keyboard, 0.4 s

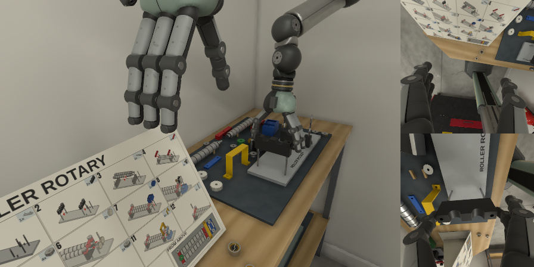R 203 337 645, -12 98 -16, 78 0 -63, 104, tips 0 -63 145, 23 78 145, 0 58 147, -23 79 145. L -14 80 287, 0 100 1, 55 0 83, 126, tips 0 76 145, 23 -74 147, 0 -74 147, -23 -74 147. Base. Camera 473, -3 43 90, 100 6 0

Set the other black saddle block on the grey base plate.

R> f6 x15
